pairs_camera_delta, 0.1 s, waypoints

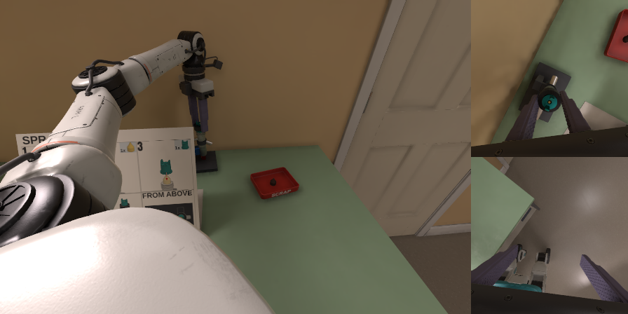R 371 155 83, 0 81 59, 57 48 -66, 128. L -126 -111 740, 0 81 59, 68 43 -59, 43. Base. Head 55 36. Camera 514, 0 -81 -59

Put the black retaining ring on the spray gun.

R: position x=+0 y=+0 z=+0 | L: position x=+0 y=+4 z=+3 grip=-10 | base forward=+0 left=+0 turn_left=+0.0 | head pan=-0.1 tilt=+0.0
